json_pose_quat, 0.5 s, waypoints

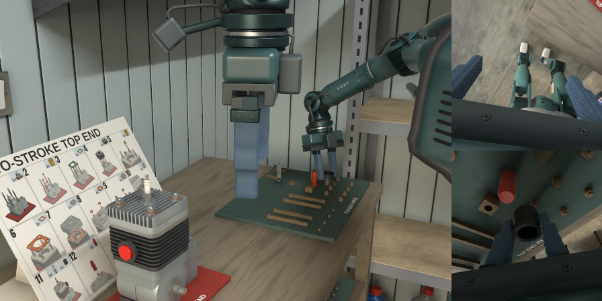R 234 -652 58, -17 25 -95, -82 -57 0, 33. L 357 179 359, 0 0 -100, 0 -100 0, 110. Base. Camera 307 642 516, 16 -94 -29, -99 -17 0
{"right": {"position": [0.234, -0.652, 0.058], "rotation": [0.071, -0.876, 0.457, 0.137], "gripper": 0.033}, "left": {"position": [0.357, 0.179, 0.359], "rotation": [0.000, 1.000, 0.001, 0.000], "gripper": 0.110}, "base": [0.000, 0.000, 0.000]}

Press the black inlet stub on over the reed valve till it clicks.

{"right": {"position": [0.322, -0.501, 0.102], "rotation": [0.096, -0.800, 0.579, 0.127], "gripper": 0.000}}
